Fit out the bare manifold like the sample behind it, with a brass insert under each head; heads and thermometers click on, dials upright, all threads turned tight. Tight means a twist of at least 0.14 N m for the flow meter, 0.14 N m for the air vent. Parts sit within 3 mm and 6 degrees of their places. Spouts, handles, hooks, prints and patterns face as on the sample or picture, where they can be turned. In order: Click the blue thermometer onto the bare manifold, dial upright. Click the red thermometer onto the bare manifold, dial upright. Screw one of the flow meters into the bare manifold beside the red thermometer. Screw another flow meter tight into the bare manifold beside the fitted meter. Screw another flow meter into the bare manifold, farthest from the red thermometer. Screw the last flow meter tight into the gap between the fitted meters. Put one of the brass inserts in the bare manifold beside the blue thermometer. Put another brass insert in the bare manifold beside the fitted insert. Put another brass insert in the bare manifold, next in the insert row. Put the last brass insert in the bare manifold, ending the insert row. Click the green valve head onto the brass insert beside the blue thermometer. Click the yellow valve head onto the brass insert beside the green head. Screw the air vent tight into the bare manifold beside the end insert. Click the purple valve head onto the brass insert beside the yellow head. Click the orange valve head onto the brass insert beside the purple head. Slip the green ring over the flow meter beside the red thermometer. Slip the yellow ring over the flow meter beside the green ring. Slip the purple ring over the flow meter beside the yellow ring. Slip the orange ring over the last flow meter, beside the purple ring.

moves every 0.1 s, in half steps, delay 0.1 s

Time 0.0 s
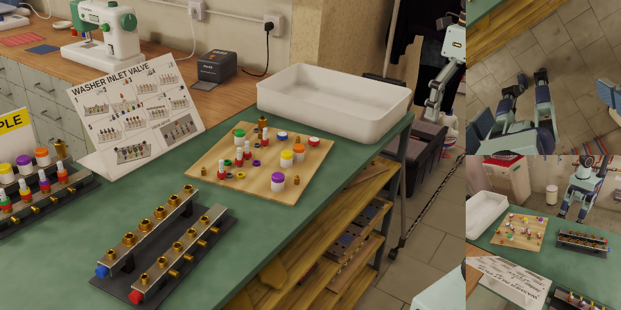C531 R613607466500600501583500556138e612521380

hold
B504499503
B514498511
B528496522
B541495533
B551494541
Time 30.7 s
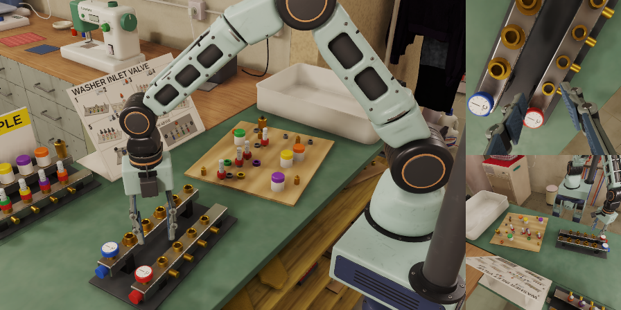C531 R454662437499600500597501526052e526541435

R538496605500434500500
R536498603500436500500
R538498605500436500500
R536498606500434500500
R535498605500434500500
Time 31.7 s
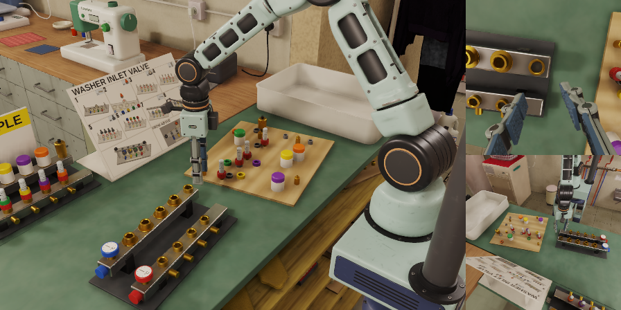C531 R476660498500600500501500600052e544542470

R536502603500434500500
R534506600500436500500
R533514593500434500500
R525522571501440502500
R514526544501452502500
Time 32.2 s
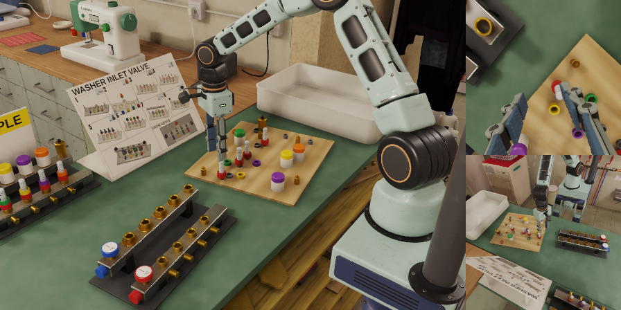C531 R484662522500600499448501585052e550549483

R507522520503468500500
R501510507503486500500
hold
R500500500500500500500
hold
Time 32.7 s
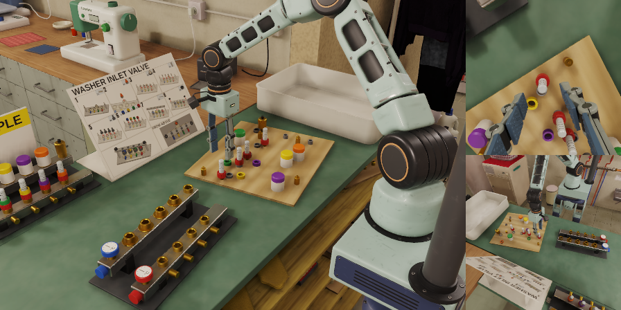C531 R486666528500600500428500570052e551553488

hold
R500512497500500500491
R499526496
R497544497
R499554498
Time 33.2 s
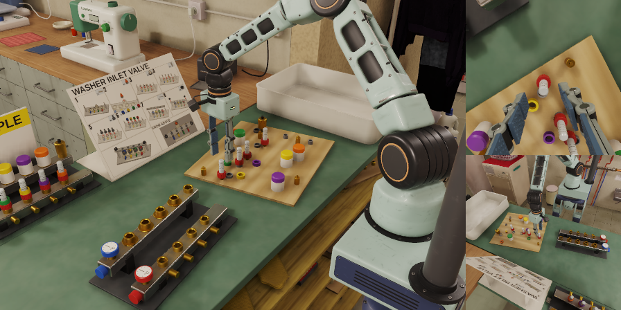C531 R486669528500600500428500569043e551554488

R499556498
R499548498
R500536500
R502526499
R500514500
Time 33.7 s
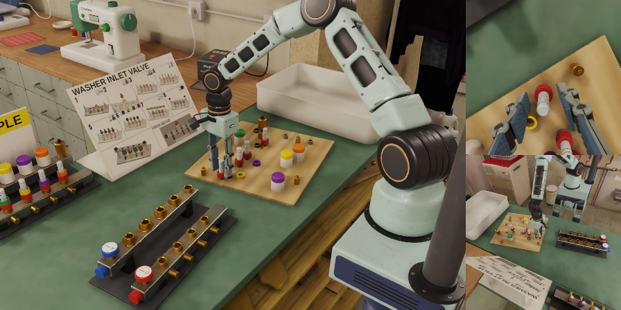C531 R486682528500600500428500569043e547560492

hold
hold
hold
R500500500500500500460
R500500500500500500460
R500500500500500500460
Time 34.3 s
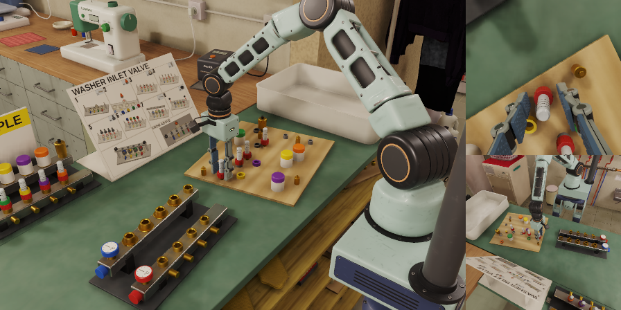C531 R486684528500600500428500569036e547561492

hold
hold
hold
R500490500
R500472500
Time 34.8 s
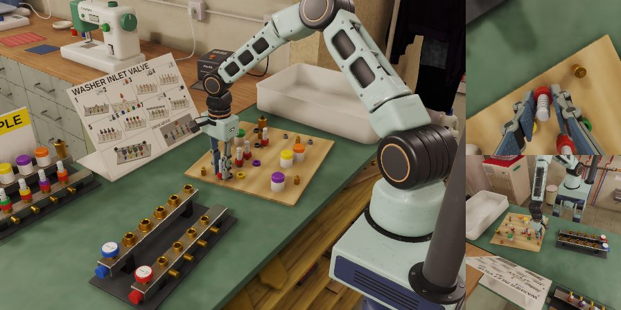C531 R486684528500600500428500569024e547561492

R500450500
R500434500
R498430491500492500500
R492436472499474498500
R484452445499454498500
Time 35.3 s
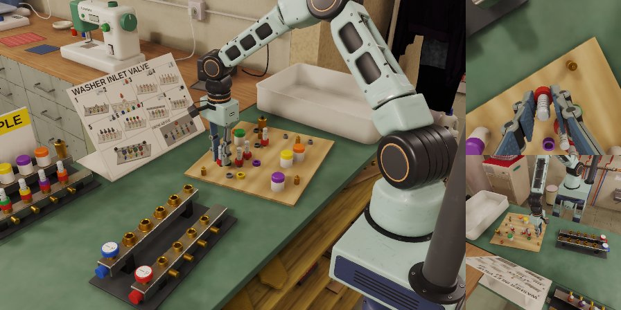C531 R486668526500600500425499566024e551552487

R476466420500438500500
R470480404500430500500
R469488397499430498500
R468492396497430500500e494490487
R467492394498428501500e492494491
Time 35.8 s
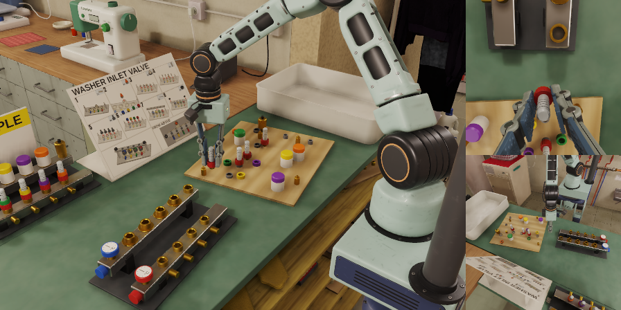C531 R479662505500600501402500518024e551547481

R469494397498428501500e487496488
R468494396497428500500e480500486
R467494394497428500500e475504487
R468494396500430500500e472506489
R468494396500430500500
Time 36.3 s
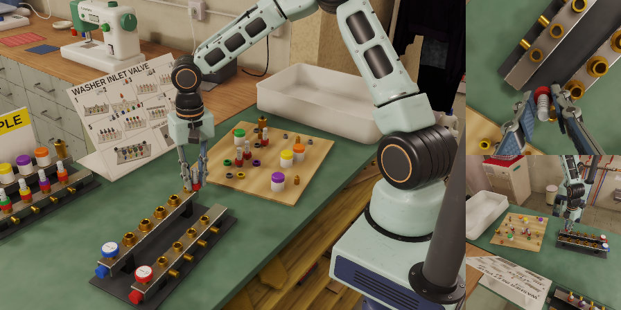C531 R470660477500600500413500451024e546546477

R468494396498430501500
R468496396497430500500
R469498397497430500500
R468502398498428501500
R471510409498428501500
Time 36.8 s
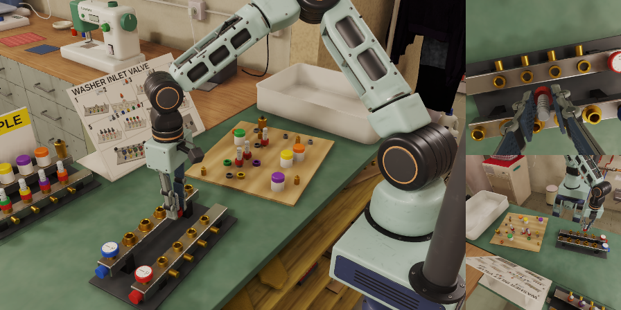C531 R462658448501600500462500407024e536549474

R478518429498434501500
R487524458498448501500
R494522478498466501500
hold
R500502500500496500500
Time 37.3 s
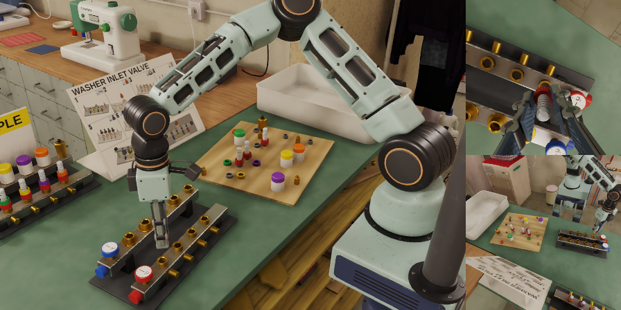C531 R457663431500600500515500401024e526557472

hold
hold
R497518500
R493534501
R492538499
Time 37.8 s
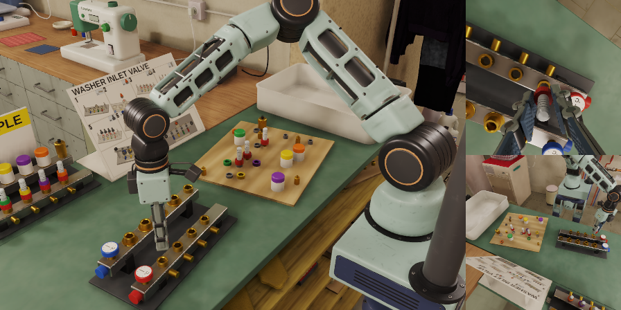C531 R457665431500600500517500401024e525558472

R496536498
R499528498
R500522500500504500500
R501512502500524500500
R500502500501548502500
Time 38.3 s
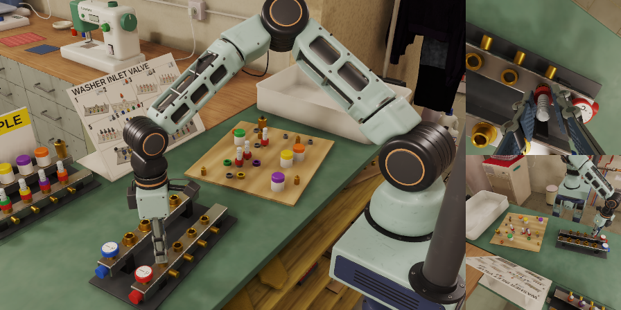C531 R456674431500600500516500401024e521562472

R500502500500576500500
R500502500500596500500e500480476
R500502500502606499500
R501502502502608499500
R501502502502608499500
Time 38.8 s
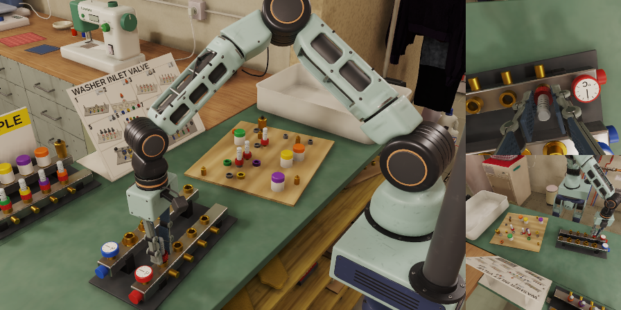C531 R456674431500600499446500416024e521557466

R501502502502608499500
R501502502502608499500
R501502502502610499500
R501502502502608499500
R501502502502606499500
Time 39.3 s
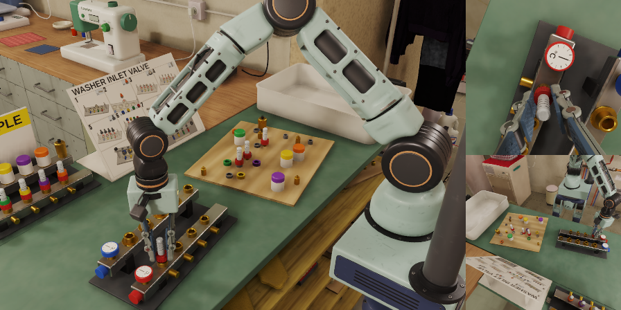C531 R455674431499600499400499502024e522551456

R501502502502608499500
R501502502500608497500
R501502502500608497500
R501502502500606497500
R501502502500608497500e495498470
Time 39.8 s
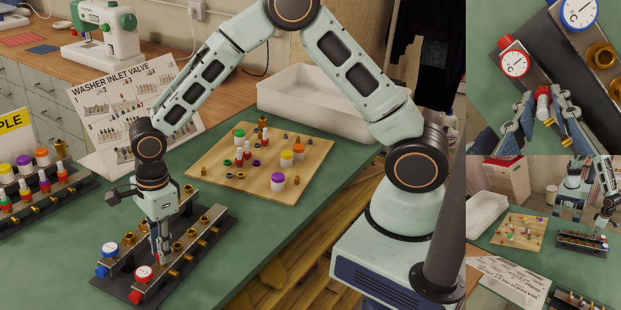C531 R455674431499600500449500586024e522547446

R501502502500608497500
R501502502500608497500
R501502502502606499500
R501502502502606499500
R501502502502608499500
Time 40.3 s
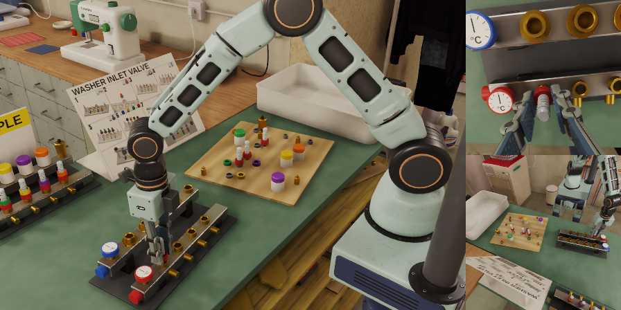C531 R455674431500600500554500584024e521545435

R501502502502608499500
R501502502502606499500
R501502502502608499500
R501502502502608499500
R501502502502606499500
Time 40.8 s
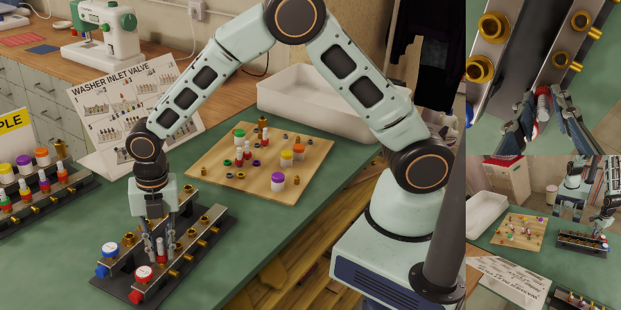C531 R455674431499600500600501508024e521545427

R500502503502608499500
R500502503502606499500
R500502503502606499500
R500502503500606497500
R500502503500608497500e495508470
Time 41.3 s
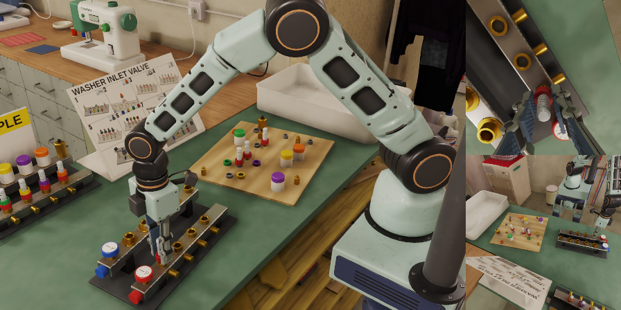C531 R455674431499600500560500420024e520546417

R501502504502606499500
R501502504502600499500e495518446
R500500503502562499500
R500500503502522499500
hold
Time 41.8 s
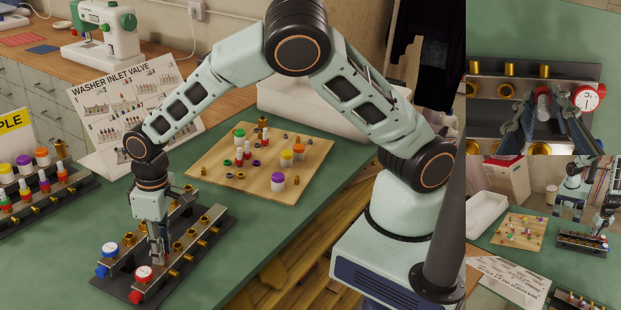C531 R455674431500600500477500403024e520549407

hold
R500500500500500500500
hold
hold
hold
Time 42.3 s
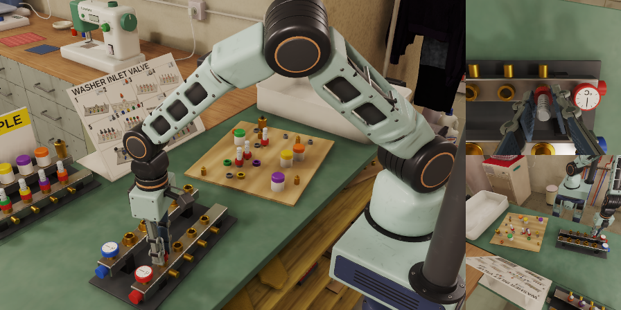C531 R455674431500600500474500403024e520549407

R500500500500498500512
hold
R500500500500500500500
hold
R500500500500496500500
R500498500502458499500
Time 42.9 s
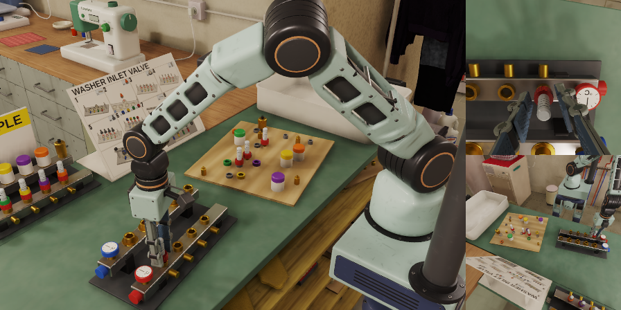C531 R455674431500600500475500403037e520549407

R500496500500412500500
R498498501500390500500
R500500503500384500500
R500500500499382498500
R502498499499384498500
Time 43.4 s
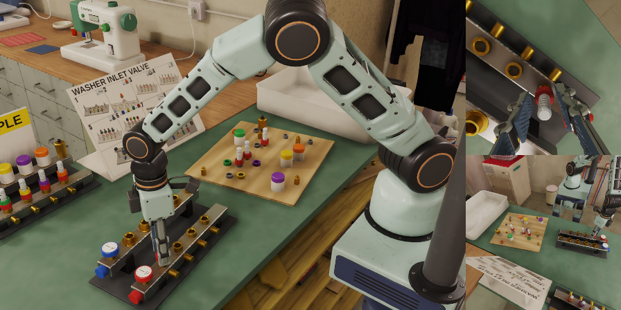C531 R455674431500600501548501413037e520547414

R500500500497384500500
R500500500497384500500
R500500500498384501500
R500500500498386501500
R500500500499384498500
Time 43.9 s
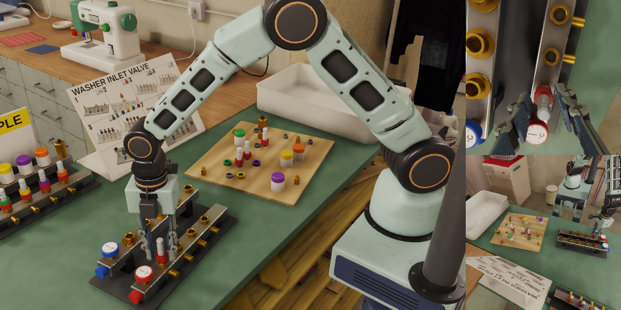C531 R455673431500600500600500503037e521545424

R500500500499382498500
R500500500500386500500
R500500500498386501500
R500500500497382500500
R501502502499384498500
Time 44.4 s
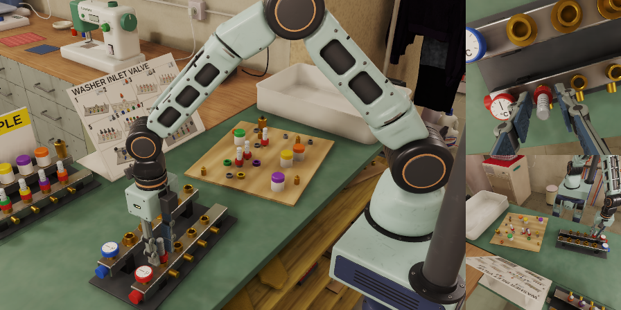C531 R455673431500600500543500590037e521545434

R500500500500386500500
R499500498498386501500
R500500500498384501500
R500500500500382500500
R502500499500382500500
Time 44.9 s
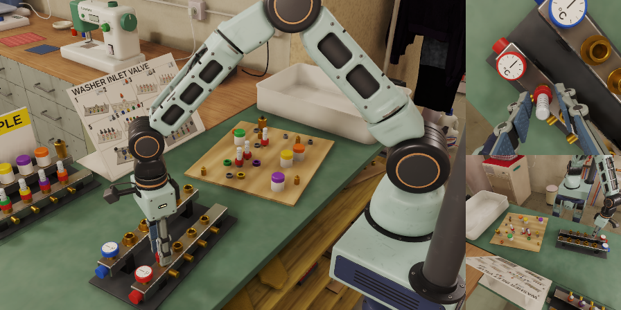C531 R455673431500600500431500572037e521547446

R500500500499384498500
R500500500499384498500
R500500500500384500500
R500500500498386501500
R500500500497386500500
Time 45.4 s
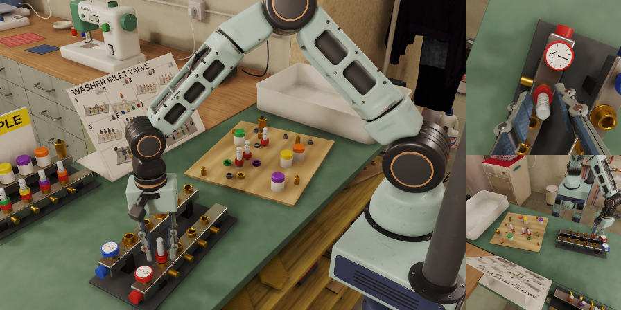C531 R455673431500600500404500471037e522551457

R500500500500386500500
R500500500500388500500
R500500500500422500500
R498500501500470500500
hold
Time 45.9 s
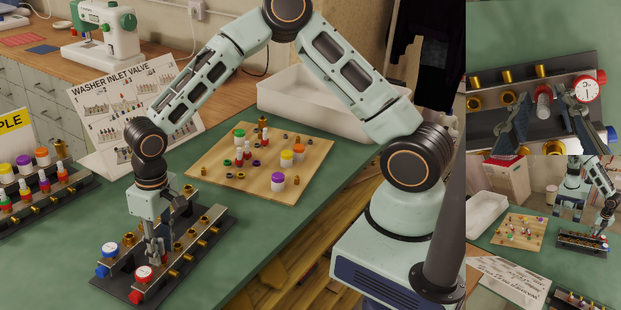C531 R455673431500600500460500408037e522555464

hold
R502500499500500500463
hold
R500500500
hold
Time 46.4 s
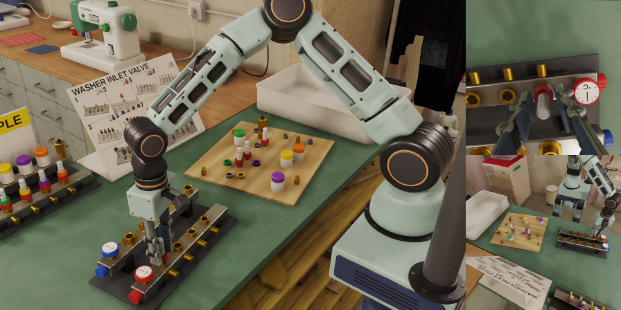C531 R456673431500600501462501407028e521555464

hold
hold
R500500500498504501500
R500502500500540500500
R500502500500586500500
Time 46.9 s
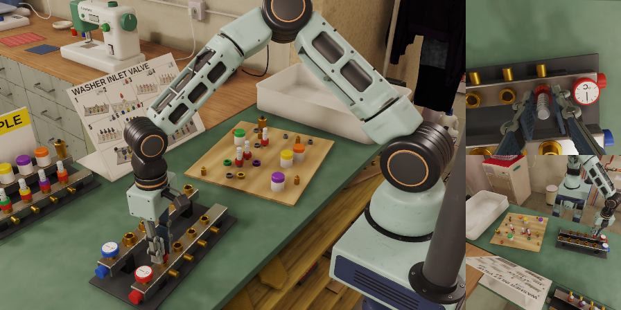C531 R455673431500600500458500409024e521555463

R500502500500610500500
R501502502500616500500
R501502502500616500500
R500502500500616500500
R500502500502616499500e500488466
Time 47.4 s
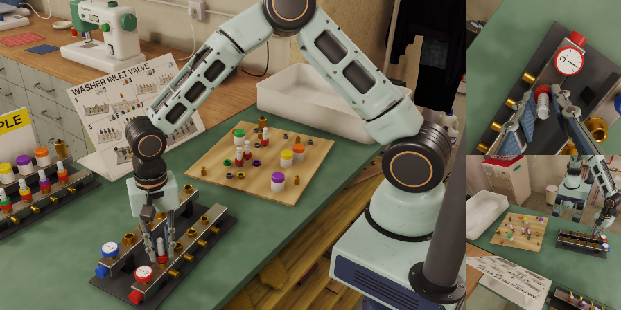C531 R455673431500600500402500479024e522550455

R500502500502616499500
R501502502503616500500
R501502502502616499500
R501502502502616499500
R501502502502614499500
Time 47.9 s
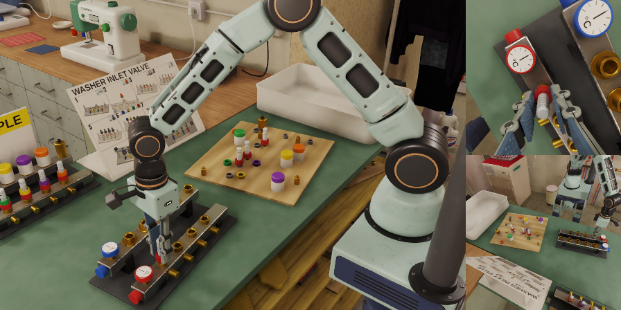C531 R455673431500600499437500578024e522547445

R501502502502616499500
R501502502502618499500
R501502502502618499500
R501502502502614499500
R501502502502616499500
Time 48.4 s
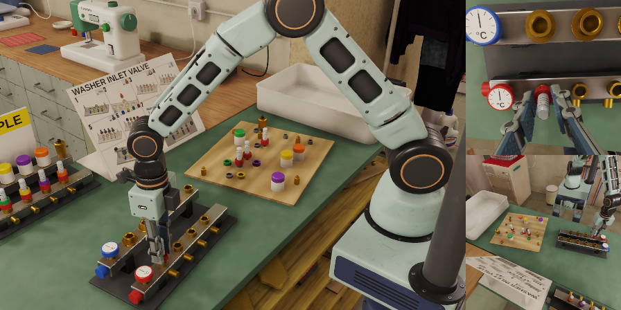C531 R455673431499600499540501592024e521545434

R501502502503616497500
R501502502502614499500
R501502502502616499500
R500502500503616497500
R500502500503616497500
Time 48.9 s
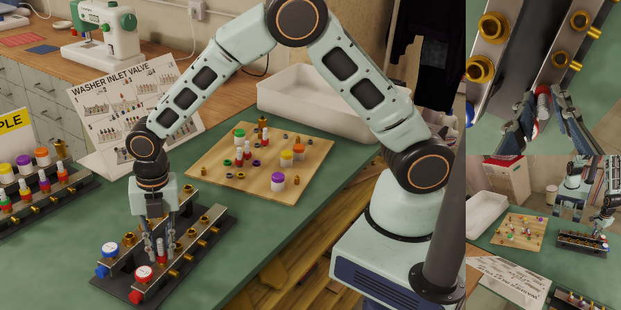C531 R455673431499600499600501496024e521545422

R501502502500616497500
R501502502500616497500
R501502502500616497500
R500502500500616497500
R500502503500616497500
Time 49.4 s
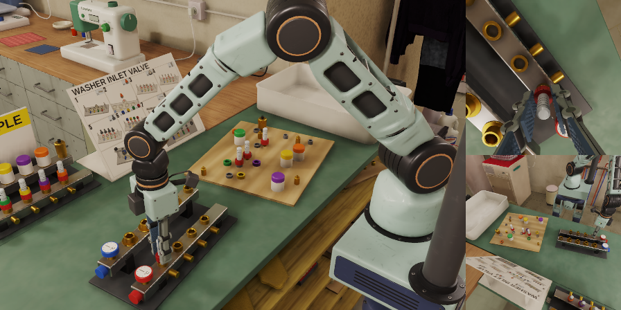C531 R455674431499600500551500414024e521547414

R501504502500612497500
R500502503502578499500e493518461
R500502503500532500500
hold
hold
